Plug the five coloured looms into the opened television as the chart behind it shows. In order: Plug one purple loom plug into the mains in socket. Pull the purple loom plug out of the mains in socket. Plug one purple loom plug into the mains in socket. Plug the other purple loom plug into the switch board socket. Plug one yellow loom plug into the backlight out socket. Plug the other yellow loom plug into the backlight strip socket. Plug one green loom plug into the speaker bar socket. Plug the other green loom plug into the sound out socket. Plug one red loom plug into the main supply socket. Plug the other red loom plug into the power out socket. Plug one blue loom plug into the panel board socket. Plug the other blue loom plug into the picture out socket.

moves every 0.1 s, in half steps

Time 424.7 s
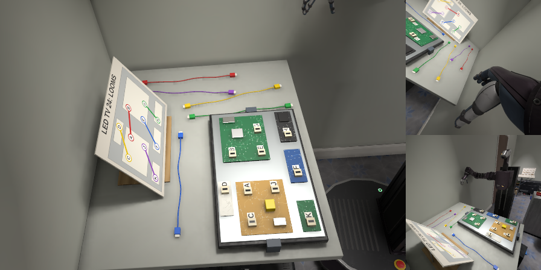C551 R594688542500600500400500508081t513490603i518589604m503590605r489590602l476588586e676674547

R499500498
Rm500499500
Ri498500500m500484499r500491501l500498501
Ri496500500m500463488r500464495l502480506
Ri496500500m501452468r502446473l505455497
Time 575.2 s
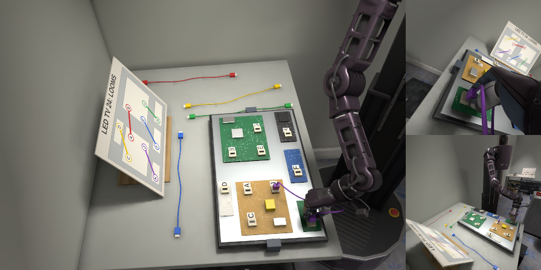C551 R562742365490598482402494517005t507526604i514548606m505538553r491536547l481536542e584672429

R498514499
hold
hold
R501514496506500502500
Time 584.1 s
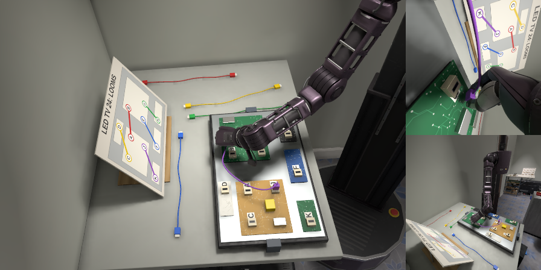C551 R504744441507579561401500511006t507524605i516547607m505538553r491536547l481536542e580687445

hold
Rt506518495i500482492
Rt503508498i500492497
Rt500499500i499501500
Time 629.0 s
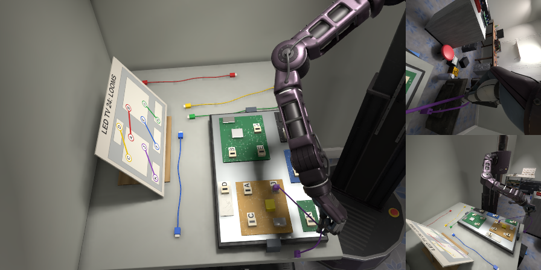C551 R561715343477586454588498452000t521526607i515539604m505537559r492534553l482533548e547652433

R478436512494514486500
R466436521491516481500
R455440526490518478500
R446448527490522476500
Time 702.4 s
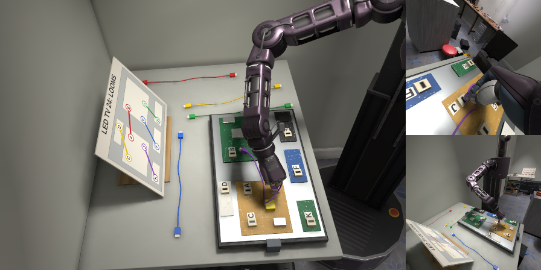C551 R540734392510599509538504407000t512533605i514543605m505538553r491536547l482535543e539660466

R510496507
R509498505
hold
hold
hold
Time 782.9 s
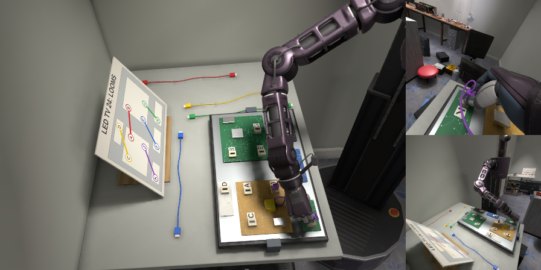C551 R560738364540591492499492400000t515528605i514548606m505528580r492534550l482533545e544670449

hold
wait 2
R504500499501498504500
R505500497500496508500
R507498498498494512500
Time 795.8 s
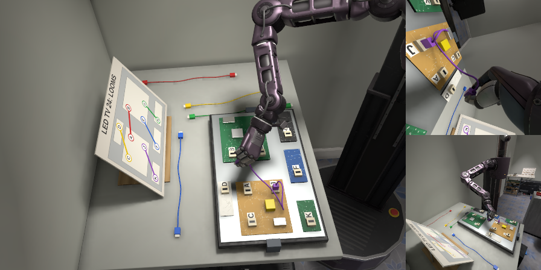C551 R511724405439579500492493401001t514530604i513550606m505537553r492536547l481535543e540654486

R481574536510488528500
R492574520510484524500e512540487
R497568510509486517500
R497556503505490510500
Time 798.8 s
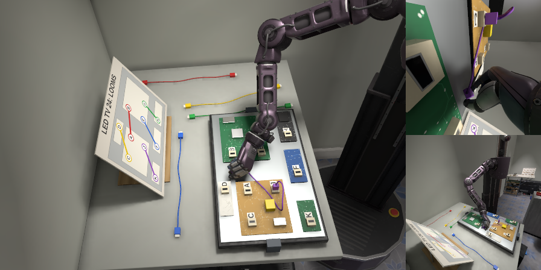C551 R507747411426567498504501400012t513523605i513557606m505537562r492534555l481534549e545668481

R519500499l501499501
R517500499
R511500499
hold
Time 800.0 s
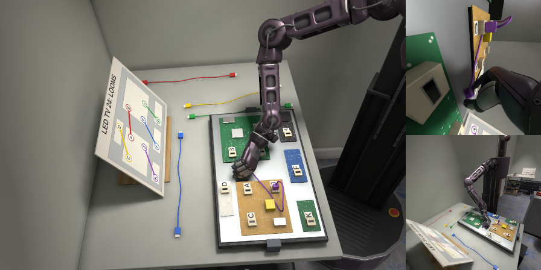C551 R510747411426567498504501400012t513522605i513557606m505537562r492534556l482533550e545668482

Rt500495500i500504500
hold
hold
hold
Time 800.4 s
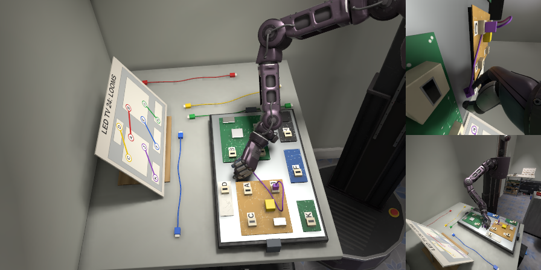C551 R510747411426567498504501400018t513518605i513560606m505537562r492534556l482533550e545668482

hold
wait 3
R502498499
hold
R501494498
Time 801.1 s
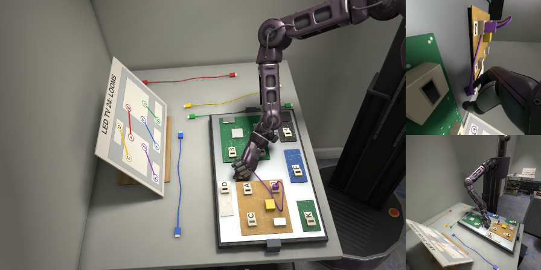C551 R510747411426567498504501400019t513518605i513561606m505537562r492534556l482533550e545668482

R499490498
R498480499499502496500
R496472499499506489500
R494466498499510483500
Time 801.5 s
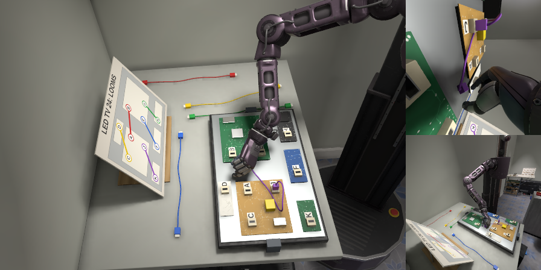C551 R509743411429571499501500400019t513518605i513561606m505537562r492534556l482533550e544665483

R494464498499514475500
R494464498499516470500
R497468497497516470500
R499474498497514476500
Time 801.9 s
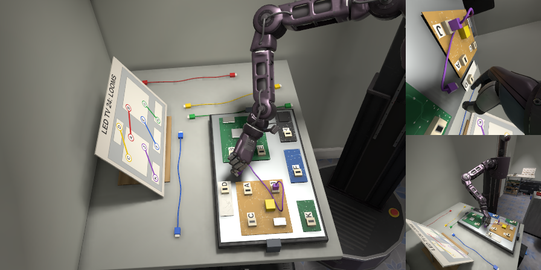C551 R508736411445584505490499401019t513518605i513561606m505537562r492534556l482533550e541658484

R501482498499510483500
R501490498
R500494500499502496500
hold
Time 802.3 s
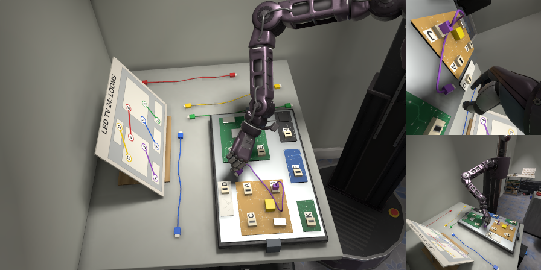C551 R508735411451587506487500401019t513518605i513561606m505537562r492534556l482533550e540655484

hold
hold
R502500499
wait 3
R502500499499496502500t500507500i500493500
R501500498499488502500
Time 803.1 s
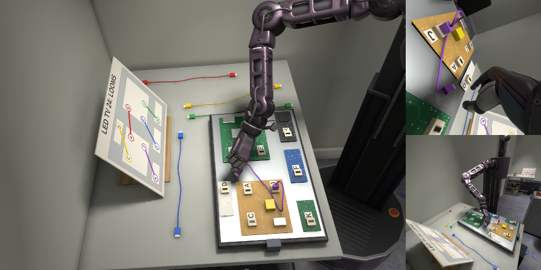C551 R509735411450587505488499401015t513520605i513558606m505537562r492534556l482533550e540655484

R501498496497478503500t500503499i500497499
R502498494493468504500t500507498i500493498m500500499r500500499l500500499
R504500493492460506500t500501500i500499500m499500500r500501500l500500501
R504502495493456508500r500501500l500500501
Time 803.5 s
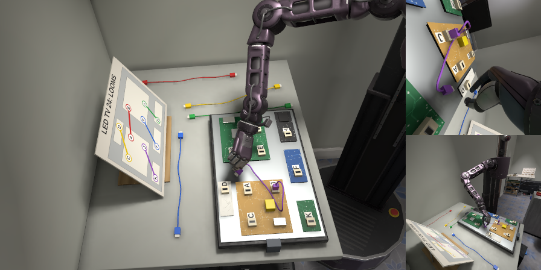C551 R509735409448585489512495401007t513525604i513553605m505537562r492534555l482533550e541655486

R504504495495456511500r500500501l500500501
R504508499497456511500
R505512504499458516500
R506512508501460523500
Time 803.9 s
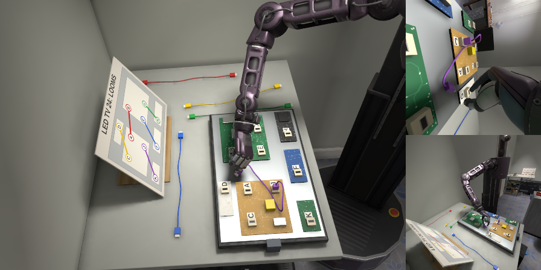C551 R509737409445578470546498411009t513524605i513554606m505537562r492534556l482533551e543660488

R509512513502464528500r500500499
R510512516503468532500
R512512516505470533500
R516510517505468533500
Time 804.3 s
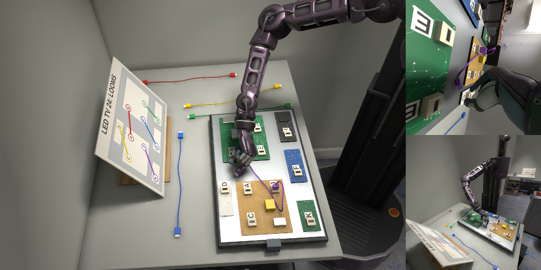C551 R511739412438567459562510422009t513524605i513554606m505537562r492534555l482533551e546663491

R523510515504464528500
R526512516503464526500
R526518512502470520500
R520526508503476511500
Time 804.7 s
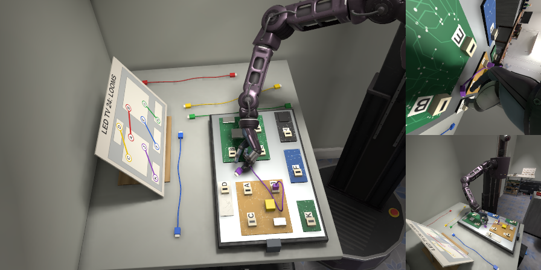C551 R515742415439557446576523439009t513524605i513554606m505537562r492534555l482533551e549666495

R513530504502486507500
R506528502501494502500
R504520499500498500500
R502510499
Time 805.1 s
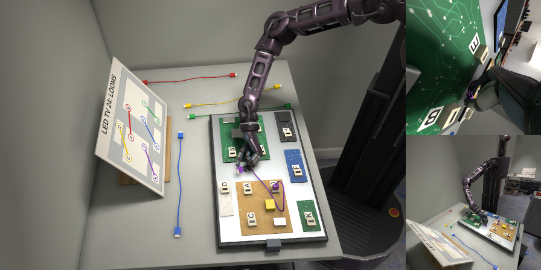C551 R516747415440556443578524443009t513524605i513554606m505537562r492534555l482533551e552670493

hold
hold
hold
hold
Ri499500499
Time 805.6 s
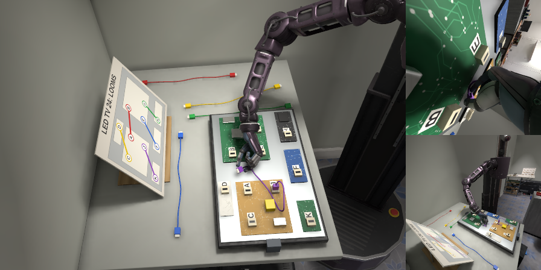C551 R517747415440557443578524442009t513524605i513554606m505537562r492534555l482533551e552671493

hold
hold
Ri500501500
hold
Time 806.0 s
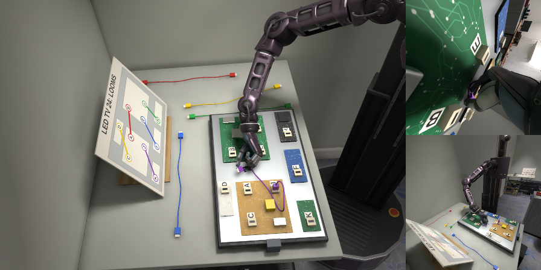C551 R517747415440557443578524443008t513524605i513553605m505537562r492534555l482533551e552671493

R501496498t500493500i500508501
R501492498i500509501
R501484496505502497500i500507500
R500474492512504495500t500498500
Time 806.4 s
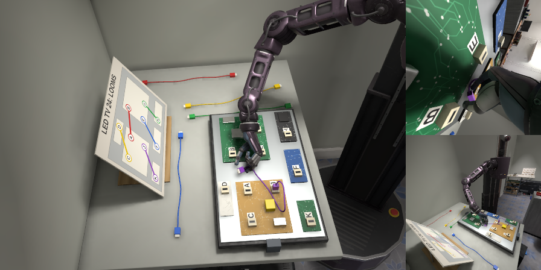C551 R516746415441558444578524442018t513518605i513561606m505537562r492534555l482533551e551669493

R498472487519504491500
R494474486526506489500i499500500
R491480489526508489500e464450468
R493486494519508491500
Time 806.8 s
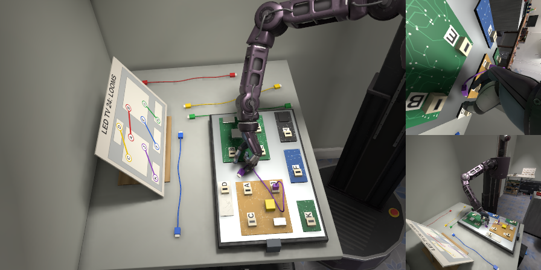C551 R515741413442569456577529443019t512518605i513562605m505537562r492534555l482533551e542657487

R499492498512504493500
R501494498505502497500
R502498499
hold
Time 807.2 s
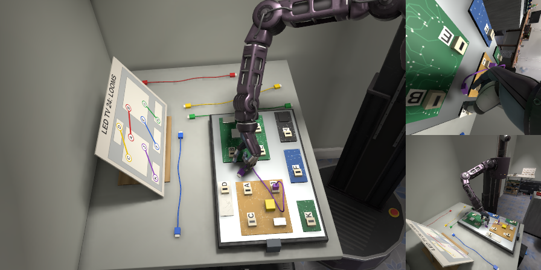C551 R515740413443573461577530443019t512518605i513562605m505537562r492534555l482533551e541655486

hold
hold
R505502497503498503500
R507504496507498504500
R511508493512496508500
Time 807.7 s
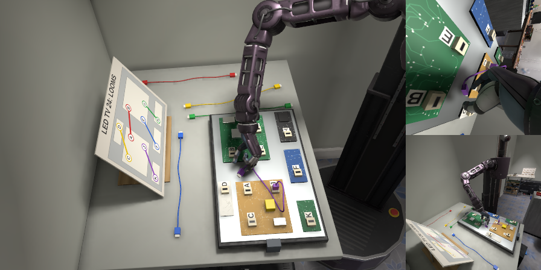C551 R515741413443573462577532445019t512518605i513562605m505537562r492534555l482533551e540655485

R512514493514494510500
R511518493512494510500
R507520496510496509500
R505516497
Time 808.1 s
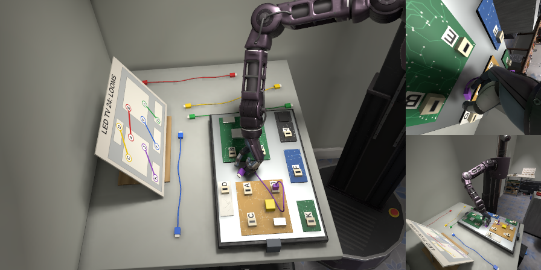C551 R516745412439572466576542451019t512518605i512562605m505537562r492534555l482533551e539654480

R504508499
R504504499
hold
hold
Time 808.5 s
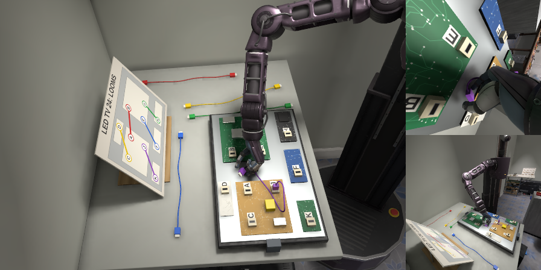C551 R517746411438571466576542451018t512518605i512560605m505536562r492534555l482533551e539655479

R502502501i501501501
hold
Ri501502501
hold
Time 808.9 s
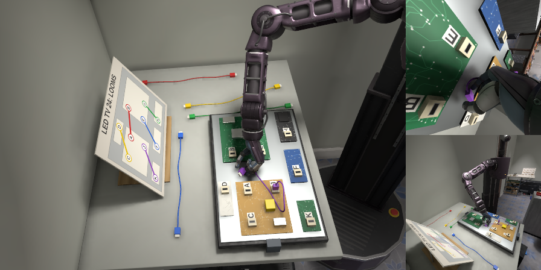C551 R517745411439571466576542451018t512518605i513560605m505536562r492534555l482533551e539655479

hold
R502502501
R502500501i500503500
hold
hold
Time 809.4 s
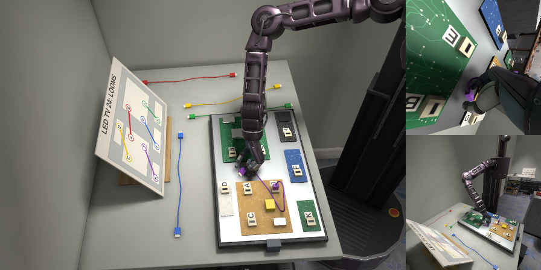C551 R517745411439571466576542451018t512518605i513561605m505536562r492534555l482533551e539655479

hold
Rt500506500i500497500m501500500
Ri500496500
Ri500496500
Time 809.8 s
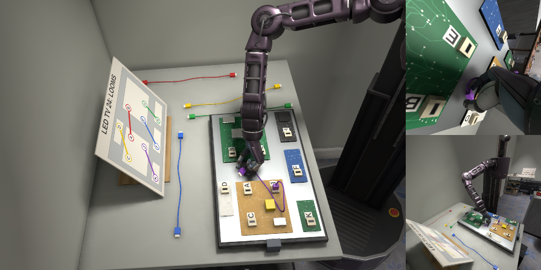C551 R517746411439571466576542451013t513522605i513558605m505537562r492534555l482533551e539655479

Rt500505500i500495500
Rt500504500i500495500
Rt500505500i500495500
Rt500505500i501495500
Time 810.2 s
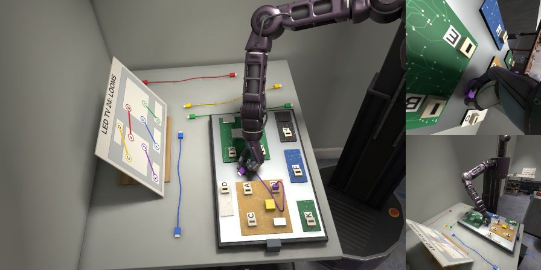C551 R517746412439571466576542451007t513526605i513554606m506537562r492534555l482533551e539655479

Rt500505499i501495499l500500499
Rt501513496i502487496m500500498r500500498l500500498
Rt502520493i503480493m500500497l501500498
Rt502520493i503480493r500500497l501500498
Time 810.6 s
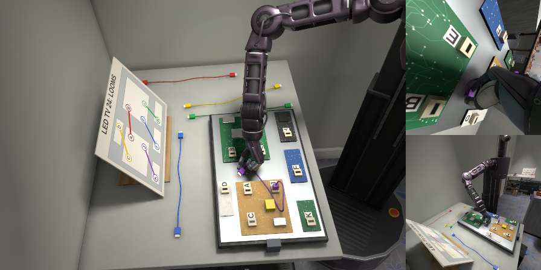C551 R516746411439571466576542451005t513527605i513553605m506537560r492534554l482533549e539655479

Rm500500497l501500498
Rm500500497r500500498
Rt502520493r500500498l500500498
Rm500500497r500500498l500500498
hold
Rt502521492m500500497r500500498l500500498
hold
R504498499
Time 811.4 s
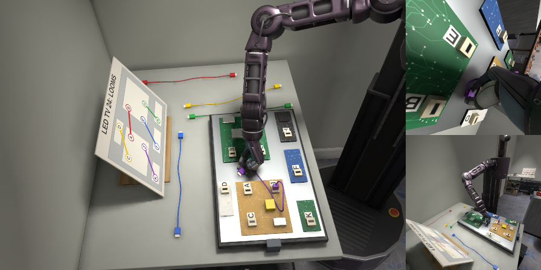C551 R516746411439571466576542451005t512527605i513552606m506537554r492533549l482533545e539655479

Rm500501499r500501499l500501499
hold
hold
R504498501499502496500m500500499r499501499l500501499
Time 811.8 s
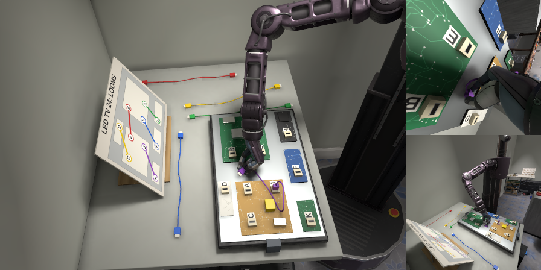C551 R517746411439572466576542451005t512528605i513552606m506538553r492534548l482534544e539655479

R502498501497506491500
R500498500494510484500
R500498500490514476500
R500498500488518471500r500501499
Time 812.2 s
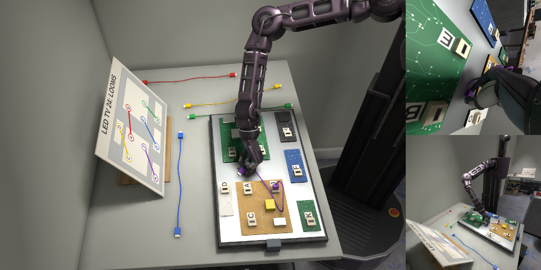C551 R516746412446578467577529443005t512528605i513552606m506538552r491535548l482535543e540657481

R498498499486520469500
R498498499487520467500
R498500499487522467500
R496502501486520469500
